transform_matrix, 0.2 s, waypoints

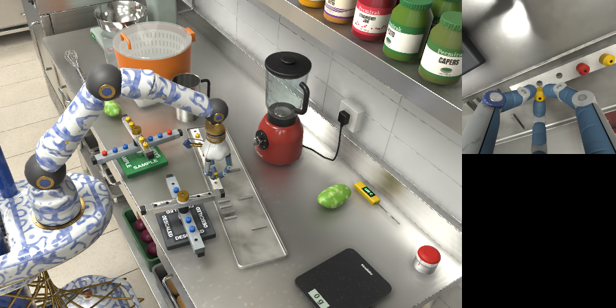R 547 -124 56, 0 0 -100, 91 41 -1, 12, tips 0 -13 146, 13 7 146, -12 8 147. Base. Camera 27 -1113 1107, 38 65 -65, 87 -49 2
matrix: -0.405 0.914 -0.004 0.547 0.914 0.405 -0.005 -0.124 -0.003 -0.006 -1.000 0.056; gripper: 0.012; thumb: 0.000 -0.013 0.146; index: 0.013 0.007 0.146; middle: -0.012 0.008 0.147
base: 0.000 0.000 0.000

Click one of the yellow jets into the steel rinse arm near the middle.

matrix: -0.316 0.949 -0.005 0.520 0.949 0.316 -0.004 -0.138 -0.003 -0.006 -1.000 0.089; gripper: 0.000; thumb: 0.000 -0.003 0.141; index: 0.002 0.001 0.140; middle: 0.001 -0.001 0.140
